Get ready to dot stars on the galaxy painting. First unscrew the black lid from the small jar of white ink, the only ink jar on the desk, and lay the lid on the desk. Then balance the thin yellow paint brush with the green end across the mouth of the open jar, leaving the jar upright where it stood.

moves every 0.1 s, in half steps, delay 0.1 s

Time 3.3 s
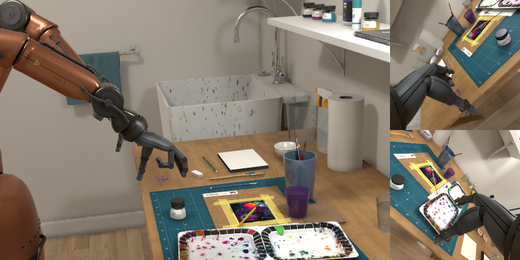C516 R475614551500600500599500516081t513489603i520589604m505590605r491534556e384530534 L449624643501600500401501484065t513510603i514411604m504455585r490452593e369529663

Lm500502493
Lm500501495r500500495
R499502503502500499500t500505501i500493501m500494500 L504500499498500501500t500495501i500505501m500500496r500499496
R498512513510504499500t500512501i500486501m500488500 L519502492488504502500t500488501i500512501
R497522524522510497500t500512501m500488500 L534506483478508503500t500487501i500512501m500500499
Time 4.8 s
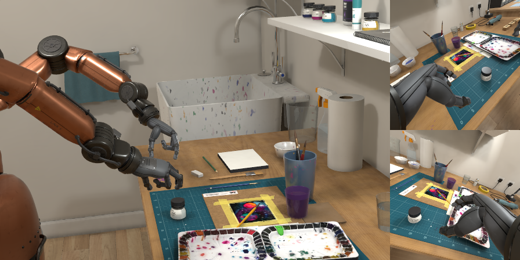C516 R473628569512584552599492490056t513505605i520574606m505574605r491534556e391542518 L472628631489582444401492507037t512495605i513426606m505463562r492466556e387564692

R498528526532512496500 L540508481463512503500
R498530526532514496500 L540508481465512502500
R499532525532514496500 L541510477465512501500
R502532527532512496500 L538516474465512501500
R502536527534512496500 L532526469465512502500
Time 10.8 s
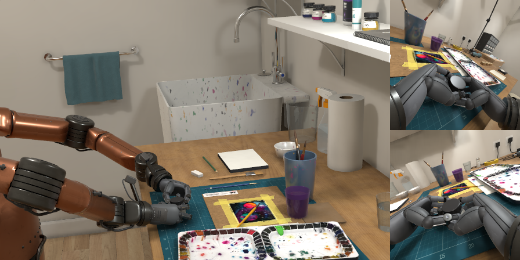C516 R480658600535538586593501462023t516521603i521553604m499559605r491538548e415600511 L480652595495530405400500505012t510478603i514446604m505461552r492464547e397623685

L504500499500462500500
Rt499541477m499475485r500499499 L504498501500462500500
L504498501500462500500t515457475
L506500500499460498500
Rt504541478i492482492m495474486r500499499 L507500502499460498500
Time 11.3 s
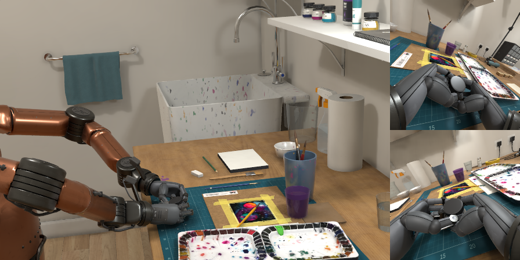C516 R480658600533537586593501464022t509521603i525552604m511560606r491539550e415600511 L481651595526529408404500473011t505478602i515448604m505462552r492464547e398617687

Rt506541478m493478488 L507498502500460500500t517456474i507539472m500501501
L507498502500458500500
L507498502502458499500t518455473
Rt508541478i496478490m494477487 L506498500502458499500i508537473
L506498500501460497500
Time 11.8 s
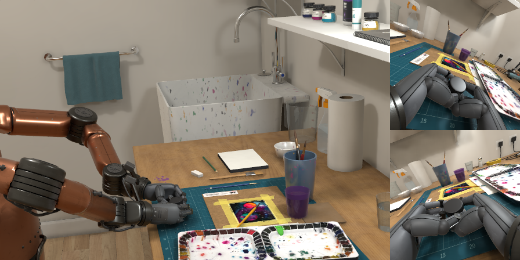C516 R480658600533538587594500465024t509521603i520555605m510560606r491539549e415600511 L482652595550529418415499448012t505480602i515450604m505461552r492464547e401617683

Rm496476486 L504498501501464497500
L505498503502470499500t517454472i508534474
Rt507542477i494481491m499474484r500499499 L505498503502478499500
Lt518453472i507532475
Ri494479490m502477486
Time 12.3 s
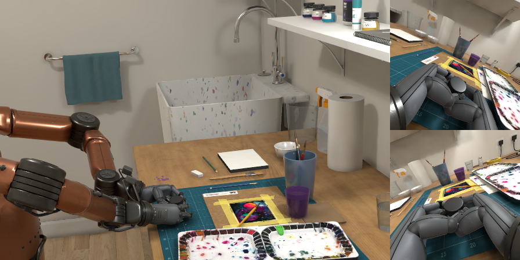C516 R480658601532537587594501465022t511521603i523553604m502558605r491538549e415600511 L482652596566529431428500431011t507481603i515453603m505461551r492463547e403620677

Rt504541478m499478487r500499499
Rt502532486i498481493m499483492 Lt515461482i504527483
R499496498499504498500t499511497i496493498m500494498r500499500 L499502504500496500500t505486497i501510496m500500501
R497498499500500500500t499498500i496502500m500501500r500500501 L493500504500500500500t499501500i500499500
R499498498500500500500t499496500i498503500m501503500r500500501 L493500504499500503500t499503500i500498500
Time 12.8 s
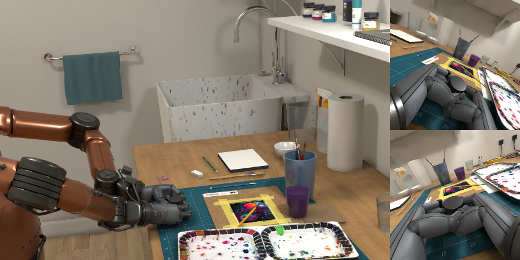C516 R480659601531538587594502466024t514521603i521557605m505559606r491538548e416600511 L482651596567529432428501430012t508481603i515451604m505461551r492463547e404620677

Rt499495500i499504500m501505500 L495500504t499505500i500497500
Rt500483501i499517500m501517499r500498503 L495500504500498500500t501516500i499481500m500500502r500502503
Rt500482501i499520499m500519498r501496505 L495500504t503519500i498474500m500501505r500503505
R500498492499504498500t500484501i500512500m500513499r500497504 L494500502t504520500i498478500m500501508r500502506
R500496485499506498500t500491500m500502500r500499504 L492498500t505517500i499492500m500502508r500501505
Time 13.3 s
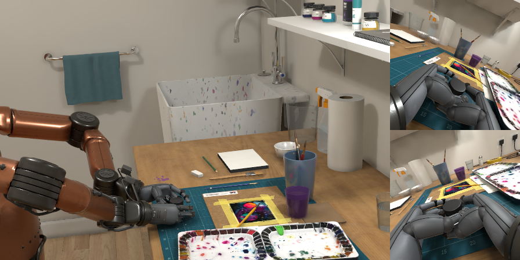C516 R479659601532538587594501465061t513502604i519575605m506576605r492535552e415600511 L482651597567529432429500430033t510491604i514429605m505462554r492466550e403620678

R499496484i501498501m500497501r500499504 L490498501t504514499m500501507r500500504
R499496484501504497500t500499500i500498500r500499502 L489496505
R501498489t500502501i500499500 L479490515
Rt500504501 L468482527500502500500t499504499i499501500
Rt501505501 L468480531500506500500t498501500
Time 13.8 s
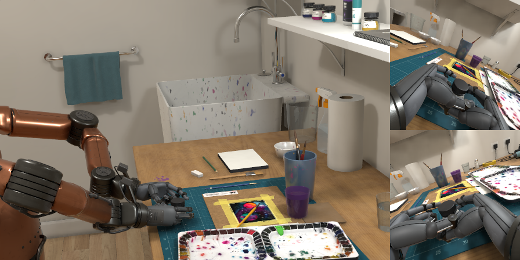C516 R479658597536537586592500462065t512497604i520574605m506575605r491533556e414600509 L478650600567529432429500430047t516504604i513426605m505463563r492466555e402619680

Rt501506501 L473482529500510500500t498498500
Rt500505500 L483484526500520500500t498492501
L492486521500532500500t498491501
L502490518500536500500
L510492518500536500500t499496500
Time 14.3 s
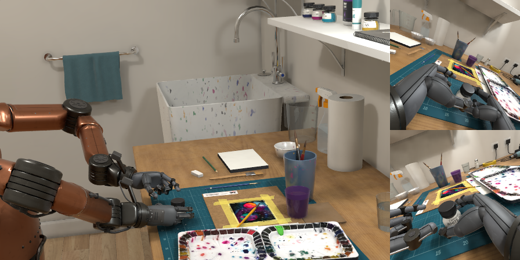C516 R479658597536537586592500462058t513504605i520575605m506575605r491533556e414600509 L473646606553529421417500444040t513498604i512426605m505463563r492466555e395612692

L515492514500536500500
L518494511500536500500
L519496509500536500500
L519496507500538500500
L519496507500538500500
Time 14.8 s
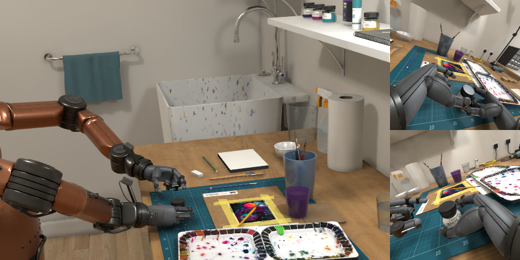C516 R479658597536537586592500462058t513504604i520575605m506575605r491533556e414600509 L477644609525529408403500474038t512495604i512426605m505463563r492466555e390610698

L521496506500536500500
L521498506500536500500
L521498506500536500500
L521496506500536500500
L523496506500536500500
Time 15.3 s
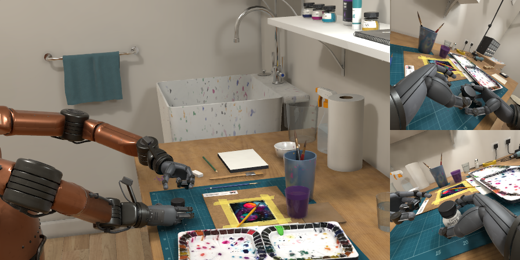C516 R479658597536537586592500462058t513504604i520575605m506575605r491533556e414600509 L481644611496529404400500505038t512495604i512426605m505463563r492466555e392619694

L525496505500536500500
L523496506500534500500
L512496505500522500500
hold
hold
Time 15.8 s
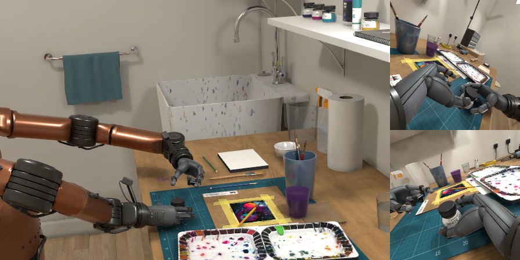C516 R479658597536537586592500462058t513504604i520575605m506575605r491533556e414600509 L486643612468529410406500534038t512495604i512426605m505463563r492466555e403620677

hold
R505500509 L495510485
R508500519 L490520469
R505500515 L488526460
R502500506 L484524457
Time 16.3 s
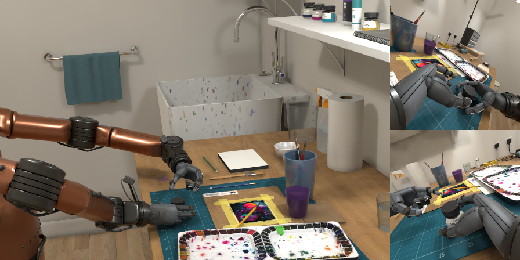C516 R480658600535537586592500462058t513504604i520575605m506575605r491533556e415600511 L484646608468529410406500534038t512495604i512426605m505463563r492466555e403621677

L485520459
L487514464
R498500501r500501500 L489510472
L491508478
L494504487
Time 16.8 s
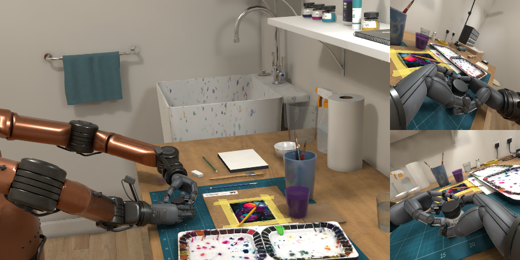C516 R480658600536537586592500462058t513504604i519575605m506575605r491534555e415600511 L481650599468529410406500534038t512495604i512427605m505463563r492466555e402624676

hold
hold
Rt500505500i501495500m500495500 L499502496t500495500i500506500
hold
Rt500505500i501495500m500495500 Li500506500
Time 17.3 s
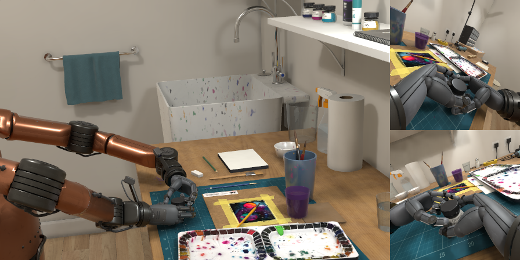C516 R480658600536537586592500461054t513506604i519573605m506573605r491534555e415600511 L481651598468529410406500533034t512493604i513430605m505463563r492466555e402625676

Rt500504500i501495500m500495500 Lt500496500i500505500
Rt500504500i501495500m500495500 Lt501496500i500505500
Rt500504500i501495500m500495500 Lt501496500i500505500
Rt500504500i500495500m500495500 Lt501496500i500504500
Rt500504500i500495500m500495500 Lt500496500i500504500
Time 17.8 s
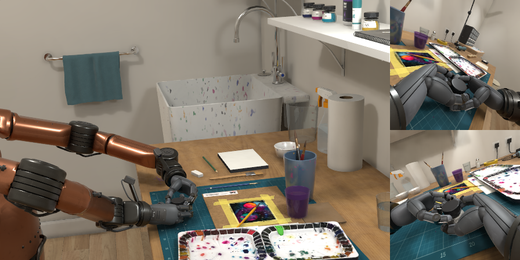C516 R480658600536537586592500462041t513512604i520566605m506565605r491534555e415600511 L481651598468529410406500534024t513487604i513438605m505463563r492466555e402625676

Rt500504500i500495500m500494500 Lt500496500i500504500
Rt500504500i500495500m500500499 Lt500499500i500501500
Rt500499500i500496500 Lt501481496i502517495m500500499r500500499
Ri500495500 Lt503463486i505533484m500500497r500500497
Lt506451474i508543472
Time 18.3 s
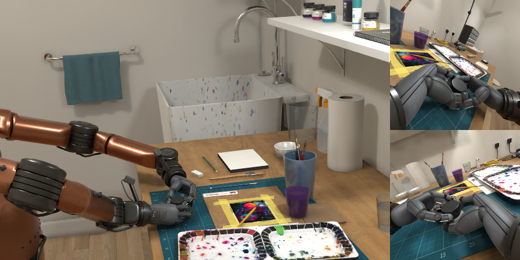C516 R480658600536537586592500462035t513514605i520560605m506564605r491534555e415600511 L481651598468529410406500534019t513484604i513442605m505463562r492466555e402625676

Ri500495500 Lm500500497
Rt501510498i500497499m499496499 Lt506452473i508542472m500500497r500500498
Rt502523494i499490497m499490497r500500498 L500498500r500500498
Rt503534489i498484495m499485495 Li509544471m500500497r500500498
Rt503538485i498480493m499481494r500500498
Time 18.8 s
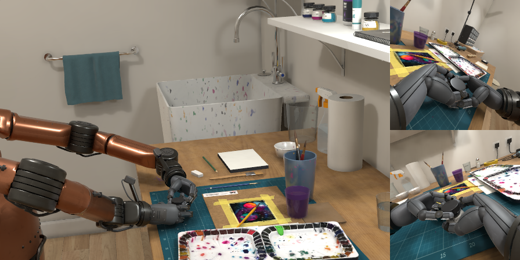C516 R480658600536537586592500462030t513517604i520558605m505563604r491534554e415600511 L480651597468529410406500534016t513480604i513441604m505463557r492466551e402625676

Rt504540481i497478491m499479492r500500498 L500500500t506456474i509545471m500500498r500500498
Rt505543477i497477490m500477490r500500498 L499500498m500500498
Rt504544475i497477490m500476490r500500498 L498500494
Rt504545474i498474489m500474489r500500498 L498500492m500500498r500499498
Rr500501498 L498500492
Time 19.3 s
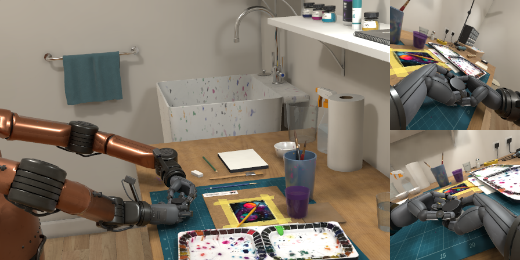C516 R480658600536537586592500462025t516521604i519555604m505561604r491535551e415600511 L480651597468529410406500534015t513479603i513440604m505463554r492466549e402625676

L497500490
Rt502545474m505475489r500501498 L497502490
L497502490t504458476m500499499r500499499
L497502490500496500500
Rt501545473i498478490 L498502492500488500500
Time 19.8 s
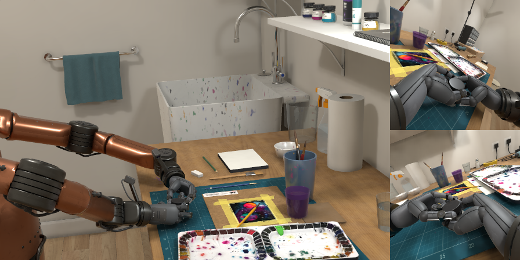C516 R480658599536537586592500461023t516520604i518553604m503560604r491536548e415600511 L480651596469529410405500532015t514479603i512441604m505462552r492465547e402625676

L498500494500482500500
R497500505498498501500 L500500494501474502500
Rt501545474i496479492m500475488 L501500496501468502500
L501502497500466500500
L501502497500466500500t507457475i508543472
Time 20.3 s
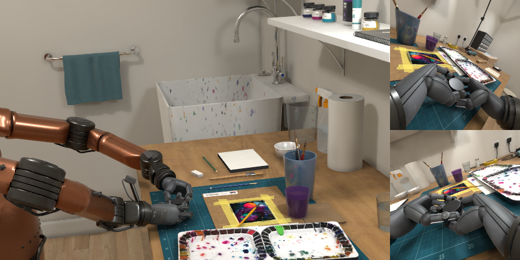C516 R480658599535537586592501462023t514521604i520553604m504560605r491537548e415600511 L480651595487529405401500513015t512479603i513443604m505461552r492464546e398624683

Rt502543475i501476489 L501500497500466500500
L502500499498466501500
L504500499498464501500
Rt500544474i499481491 L504500501500462500500
L506502500500462500500t509455474i507540473e515472489
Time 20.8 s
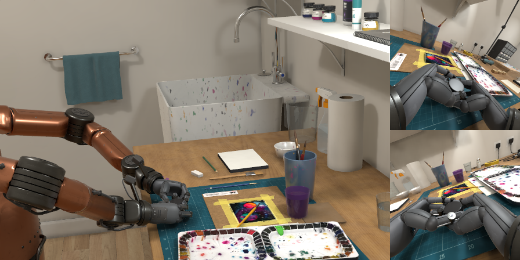C516 R480658600534538586593500463020t515521604i519550604m503558605r491537547e415599511 L481651595518529406402500481015t511481603i515446604m505461552r492464546e397618687

Rt499544474i498483492 L506502500500462500500
L504502501501462497500t509453473i506537475
L504500501501460497500
Ri501479490 L504500499500460500500
L506500498500460500500
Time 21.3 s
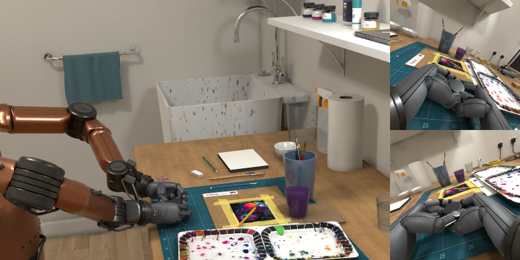C516 R480657600533538587594499465021t514521604i515551604m503557605r491538548e415599511 L482651595545529416412500453016t512483603i515449604m505460552r492464546e401613684

L506500498499460498500
Rt499545473i499482491m501477486 L506500498499462498500
L504500499500468500500t510451473i506533475m500502500
L504502499500476500500
Rt498545474i497485493
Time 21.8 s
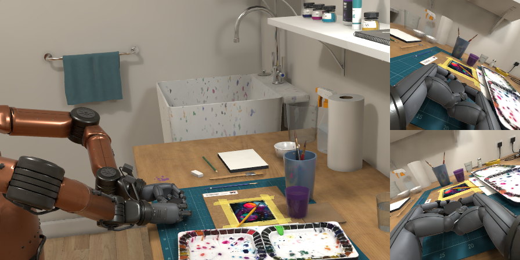C516 R480658600533538586593500464020t514521604i520549604m505558605r491538548e415599511 L482651596566529431427500431016t511485603i515452604m505460553r492464547e404616677

hold
L506502498500492500500i506531476
Ri498483491
R499504503 L503500497
Rt495540479i500485493m500480489r500499499 L502500499t504471491i502518490m500501500
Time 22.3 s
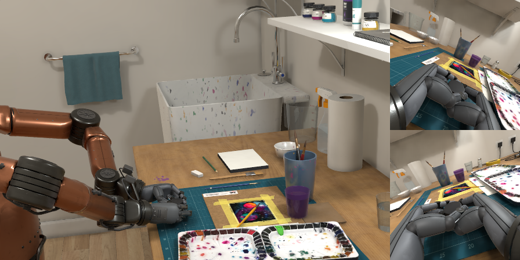C516 R480658600533538586593500464021t514521604i517551604m505558605r491538548e415599511 L483651596568529432429500429016t513485603i515452604m505460552r492464546e405617676

Rt492534484i501487495m500484491 L497498503t499500500i501500500m500500501
Rt490529488i501491497m500487493 L494498506t500502500i500498500
Rt491526490i499496498m499489494 L494500508t500504500i499496500
Rt492524491i500497499 L494500508t501507499i499488500m500500501r500501502
R502506499t492523492i500498499m499490495 L494500506t501513500i498477501m500503505r500501504
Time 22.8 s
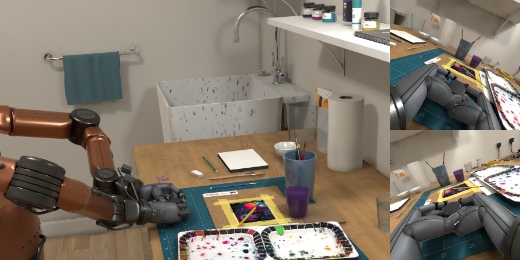C516 R480657600534538586593500463022t512519604i520551604m506558605r491538548e415599511 L482651597569529434431500428022t513488604i515448604m505460553r492464547e404617676

Rt492522493r500499499 L493500504t500512500i497478500m500501505r500500505
Rt493521494i499499500m499491496 L492500502t499511500i498488500m500502507r500501505
Rt493520494 L490500501m500501505r500501505
L490500501t498509499
L492500500500508500500t497509499
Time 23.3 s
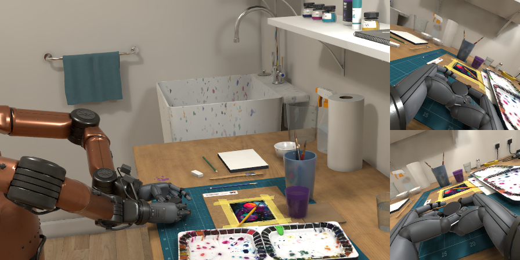C516 R479657600535538586593500462023t513519604i520551605m506558605r491537547e416599511 L481651599570529435432500427037t515494605i513427605m505462561r492466553e404617677

Rt492519494 L494500500500516500500r500500501
Ri500499499m500492496 L494500502500524500500t496509499
L497500503500532500500
L499502503500538500500t495508498
L499502503500538500500
